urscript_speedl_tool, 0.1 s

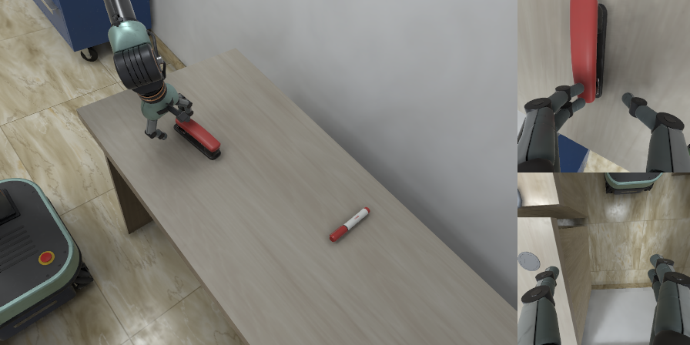R -509 591 -92, 0 100 0, 76 0 65, 126, tips 0 -75 146, 12 74 147, -12 74 147. L -94 705 606, 22 94 24, -60 33 -73, 53, tips 0 35 145, 12 -36 147, -12 -34 146. Camera 1504, 14 81 56, 99 -17 0

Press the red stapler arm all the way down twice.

speedl(in_tool([-0.002, 0.005, 0.000, 0.00, 0.00, 0.00]), a=5) # right
rq_move(0) # right
set_thumb([0.000, 0.000, 0.000]) # right
set_index([0.000, 0.000, 0.000]) # right
set_middle([0.000, 0.000, 0.000]) # right
speedl(in_tool([0.004, -0.026, -0.063, 0.09, 0.12, -0.01]), a=5) # left
rq_move(132) # left
set_thumb([0.000, 0.049, 0.000]) # left
set_index([0.000, -0.054, 0.002]) # left
set_middle([0.000, -0.048, 0.000]) # left
